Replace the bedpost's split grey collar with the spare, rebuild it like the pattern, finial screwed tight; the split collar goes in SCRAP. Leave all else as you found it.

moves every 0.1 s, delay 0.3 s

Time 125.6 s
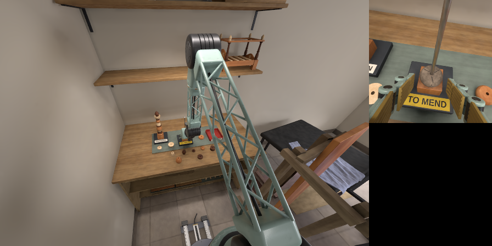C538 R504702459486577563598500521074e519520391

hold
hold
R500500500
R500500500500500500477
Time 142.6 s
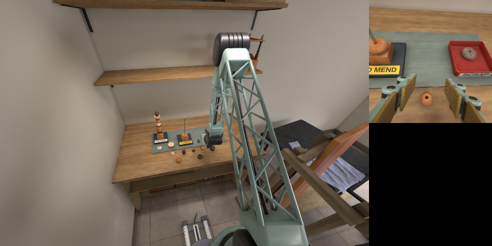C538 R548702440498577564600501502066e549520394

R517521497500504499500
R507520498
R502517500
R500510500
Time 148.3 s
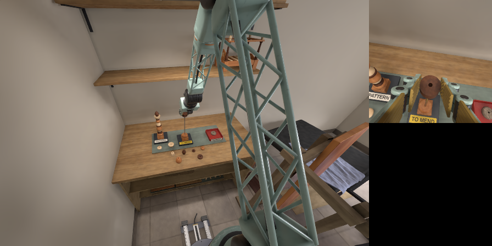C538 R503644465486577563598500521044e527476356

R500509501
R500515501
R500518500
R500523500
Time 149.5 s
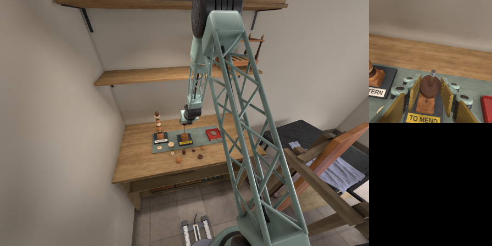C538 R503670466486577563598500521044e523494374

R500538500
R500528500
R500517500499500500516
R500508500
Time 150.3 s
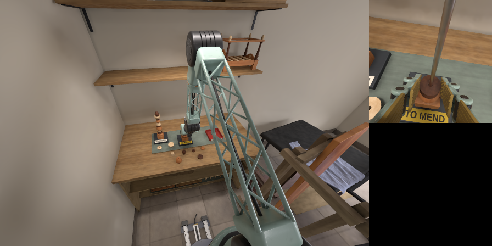C538 R503698466486576563598500521046e520518390

hold
hold
R501498493
R503496484
R505494473
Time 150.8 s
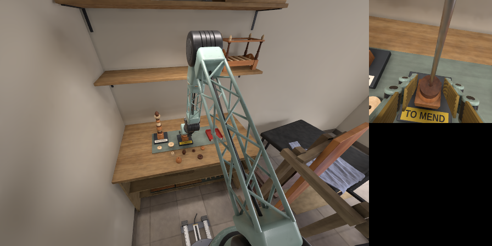C538 R503698466486577563598500521060e520518390

R503494466
R495495467500498500500
R484497472500497500504
R469500480500495500500
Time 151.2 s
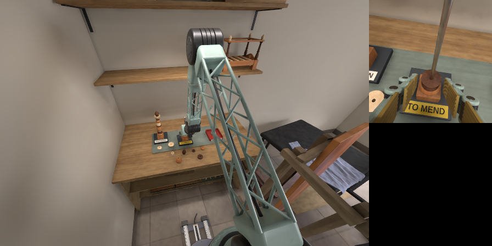C538 R504697460486577563598500521060e520515389

R456502485499493500500
R447503488499492499500
R444503489499492500500
R443503489500492500500
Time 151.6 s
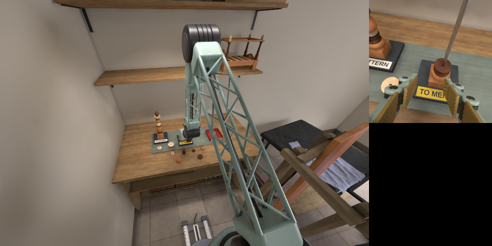C538 R498695448483576563597500525060e514513386

R443504490500492501500
R443505491500492501500
R445507490500492501500
R452512491500492501500
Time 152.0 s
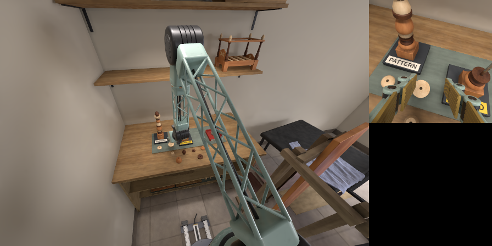C538 R475696443478577560594499535064e498514381

R461517493500494501500
R476522497500496501500
R488525498
R498524499
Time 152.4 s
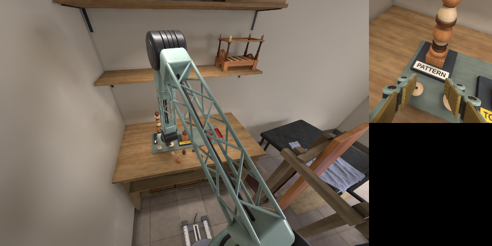C538 R453699439472577558589499545064e484518377

R500520500
R500511500500499501500
hold
hold
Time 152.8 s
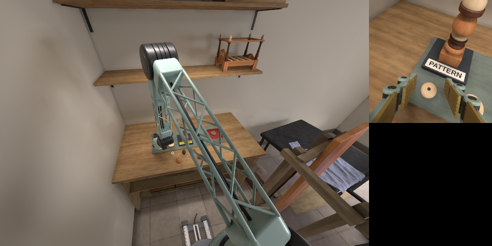C539 R446709438470577557588499548064e478527379

R501500500
hold
hold
R499503502500500500494
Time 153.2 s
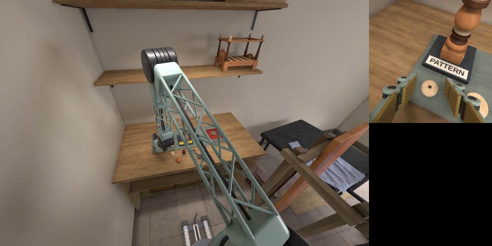C538 R446712438469576556587500549064e478530381

R498507504
R497511505
R497512505
R498512503
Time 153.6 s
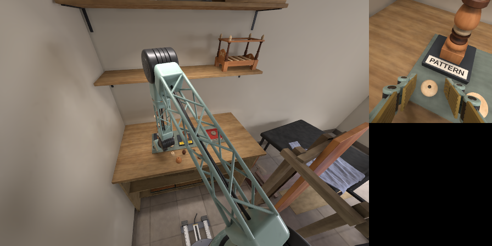C538 R446712439469576556587500549062e478530381

R500510501
R500505500
hold
hold
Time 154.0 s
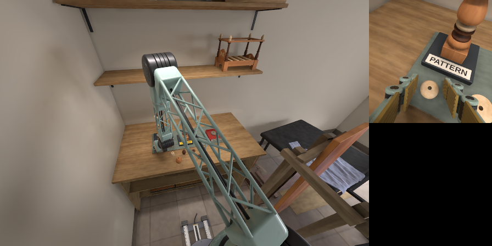C538 R445717440469577556587500549058e477535383

R500500500500500500477
hold
hold
hold
hold
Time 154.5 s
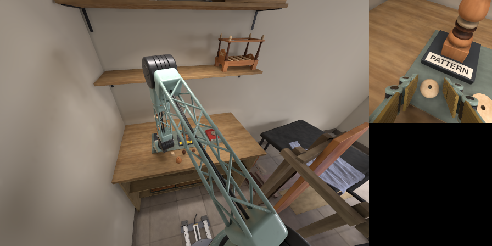C538 R445719441469576556587500549058e476536384

hold
hold
hold
R500493500500500500490
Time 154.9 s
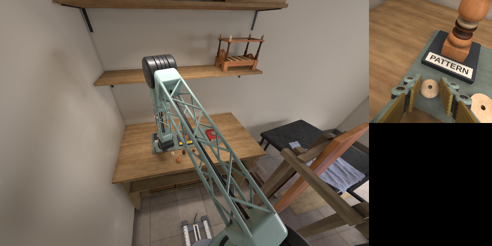C538 R445719441469576556587500549042e476537384

R501484500
R503471501
R507462503499501500500
R513455505499502500500
R519452507499503500500
R524452509500503499500
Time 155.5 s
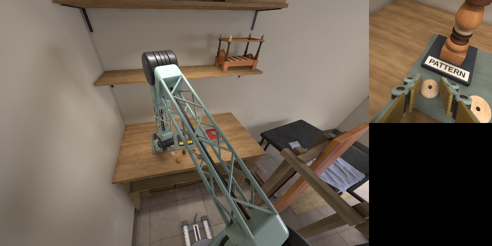C538 R445712441469576557587500549042e478531382

R527454511500504499500
R529455511500505500500
R530456511500505500500
R531456512500504499500
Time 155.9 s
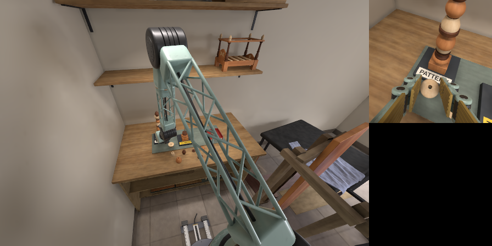C538 R452693443471577557589500545042e487512375

R531456512500504499500
R530456511500505500500
R530456511500505500500
R531457512500505499500
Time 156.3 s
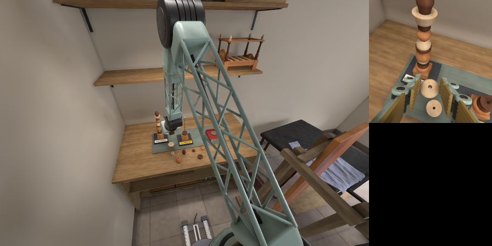C538 R465674448474577559592500540042e500496368

R532457513500505499500
R534460515500506500500
R535465517500506500500
R534476519501506499500
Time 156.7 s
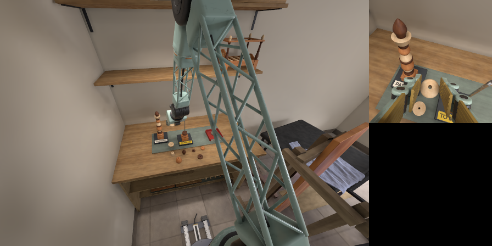C538 R478656452478577560594500534042e512482359

R532486520501505499500
R529497519501505499500
R525504517501504500500
R516509512501503500500
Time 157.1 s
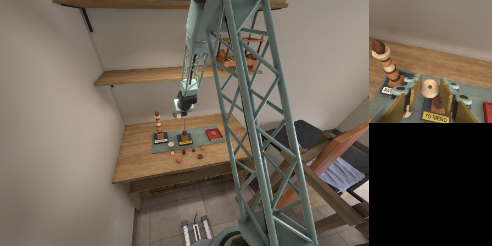C538 R492642459482577561596501527042e522473352

R508510506
R503507501
hold
R500500500500501499500
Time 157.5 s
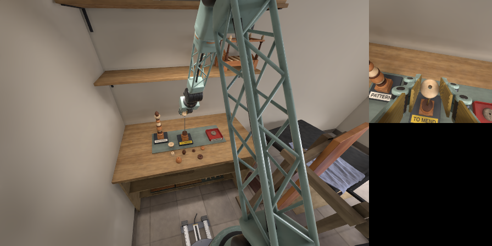C539 R502642465485577562597501522042e527475355

hold
hold
hold
R500504499
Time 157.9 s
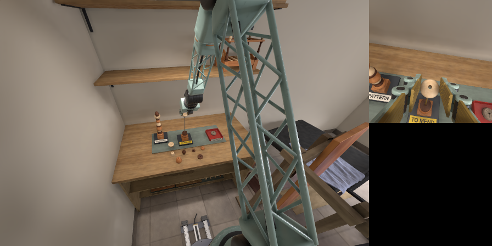C538 R503644466486577563598500521042e527476356

R500509499
R500512500
R500514500
R500520500
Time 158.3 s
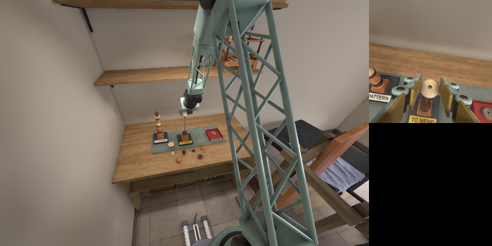C538 R503644466487577563598500521042e526476357

R500529500
R500538500
R500542500
R500543500
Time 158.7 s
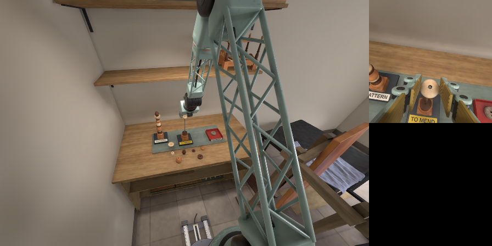C538 R503650466487577563598500521042e525480361

R500544500
R500544500
R500543500
R500539499
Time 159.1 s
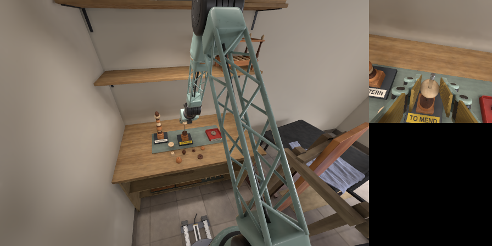C538 R503667466487577563598500521042e523492372

R500532499
R500523499
R500515499500500500516
R500507499
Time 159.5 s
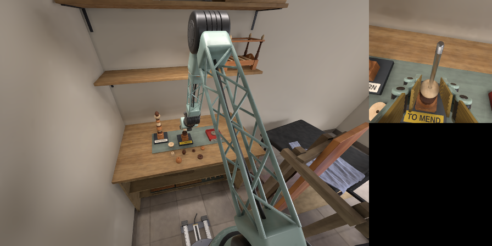C538 R503685466487577563598500521042e521506383

R500502500
hold
hold
hold
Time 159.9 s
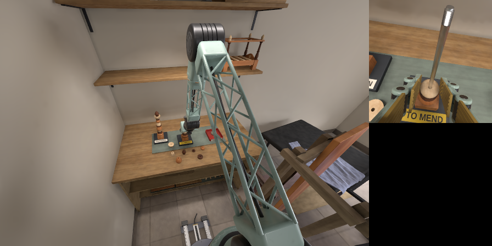C538 R503692466487576563598500521046e520513387

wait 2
R502498493
R503497484
R505494471
R505493461500499500514
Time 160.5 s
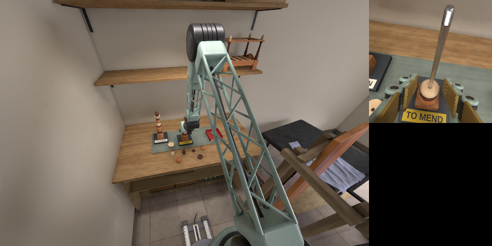C538 R503692466487577563598500521059e520512387

R502494452500498500500
R496497447500497500500
R489501446499497500500
R485504446499496500500
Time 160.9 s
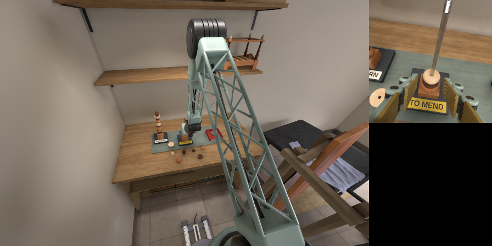C539 R505690455487576563598500521059e520509384

R482505446499495500500
R481507447499494500500
R481509448499494500500
R483513451499495501500
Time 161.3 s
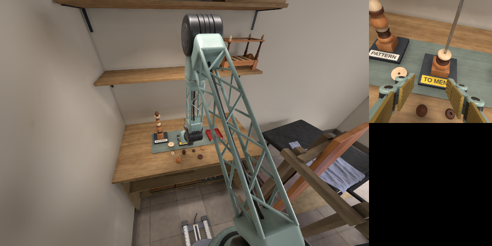C538 R501689433484576563597500525073e514507382

R486518462499496501500
R491523474499496500500
R495528487
R498530495
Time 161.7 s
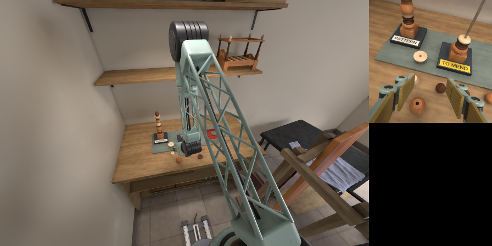C538 R494692411479576561595500532073e503512382

R499527500
R500521500
R500511499
hold
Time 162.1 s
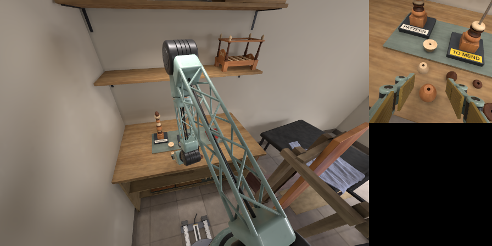C538 R491703404478577560594499535073e497526388

hold
hold
R500507502500500500494
R499515504
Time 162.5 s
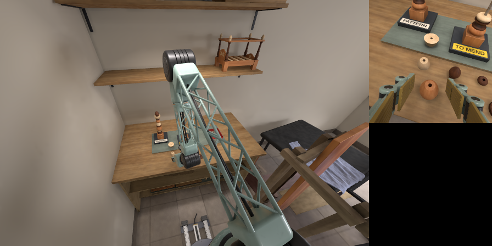C538 R491709404477577560593500536073e496533391

R498523506
R498526506
R499523503
R500516501
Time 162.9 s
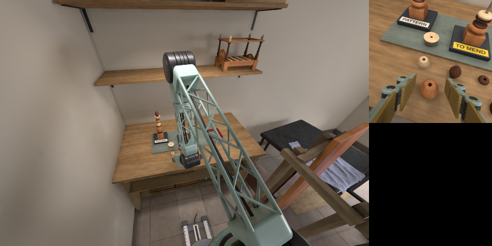C538 R491712405477577560593500536067e495536392

R500508500
hold
hold
R500499500500500500475
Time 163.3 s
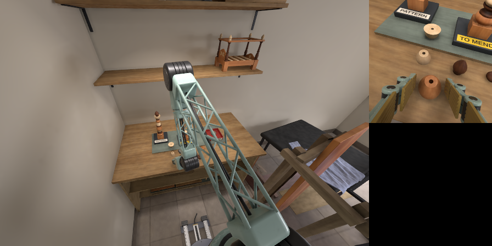C539 R490721406477577560593500536067e494546396

R500500500
hold
hold
hold
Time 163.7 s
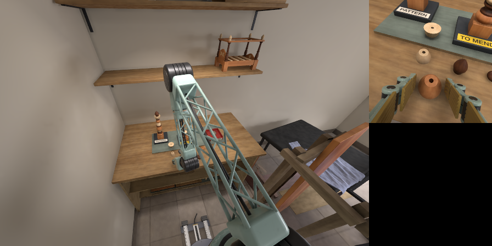C538 R490721407477577560593500536067e494547396

hold
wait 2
R500493500
R500484500
R501471503
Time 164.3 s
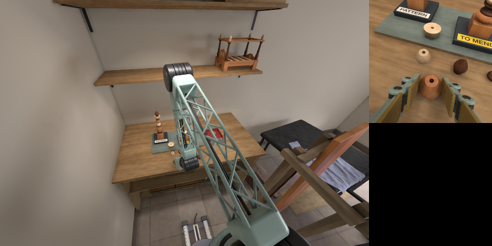C538 R490721407477577560593500536050e494547396

R502461507
R503453513500501500500
R504450519500502500500
R506450524500503500500
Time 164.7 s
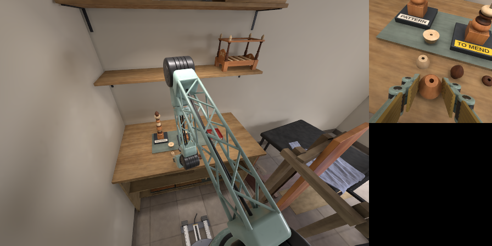C539 R490713407477576560593500536050e495540394

R507451526500503500500
R506452528500503500500
R507453528
R507453529501503500500
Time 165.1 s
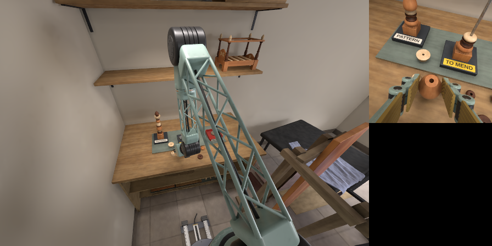C538 R493693415479577561594500533050e503515383

R507453529501503500500
R506454529501503500500
R507454529
R508453530501502500500
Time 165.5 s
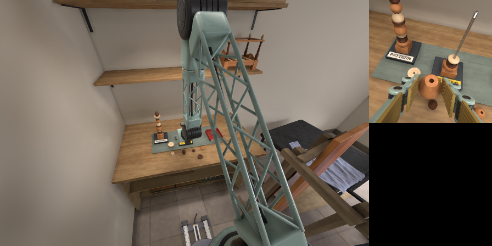C538 R495673427481577561596500529050e513493370

R507454532501503500500
R507458534501503500500
R507463537501503500500
R507474538
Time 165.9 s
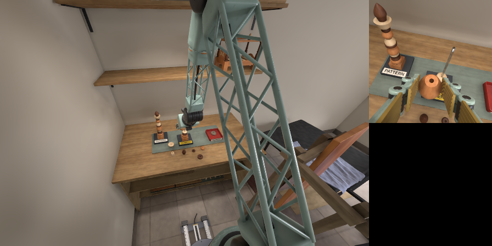C538 R498654439483577562596500527050e521477356

R506485537502502500500
R505497534502502500500
R504504529502502500500
R503508519
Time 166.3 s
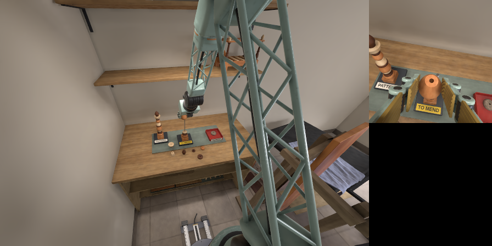C538 R501640455485577562597500523050e526470349

R501511510
R500508503
hold
hold
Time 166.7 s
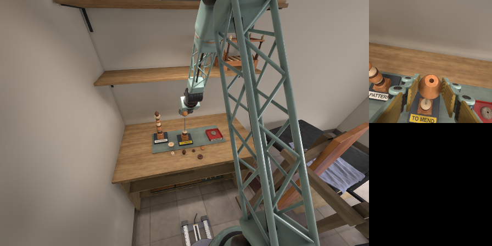C539 R503642465486577563598500521050e527474354

hold
R499505500499500500500
R500509500
R500513501
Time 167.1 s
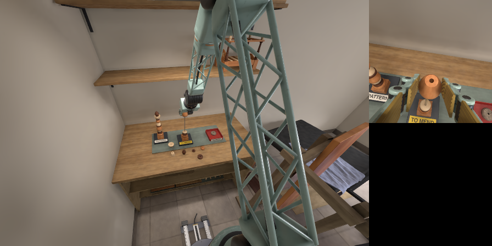C538 R503643465486576564598500521050e527476356

R500515500
R500518500
R500523499
R500527500
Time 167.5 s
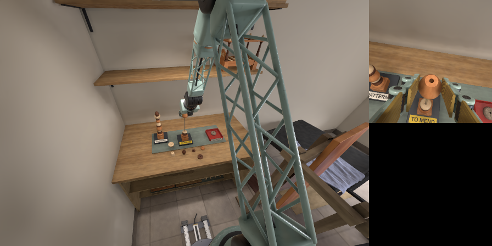C538 R503647466486577563598500521050e526478358

R500528500
R500534500
R500540500
R500544500
